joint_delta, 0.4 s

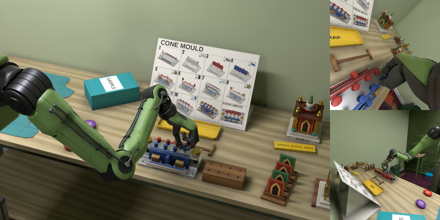R joints 14 36 101 -103 49, 466 -458 97, -19 -10 -98, 52 -85 -1, 6, tips 15 36 125, 24 56 126, 6 58 125, -10 41 61. Torso joints 719. Base. Camera -752 -995 1180, 73 37 -57, 45 -89 1

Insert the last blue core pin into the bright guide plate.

R487496491529496494t501505499i499496499m500498499r500500500 B500500500
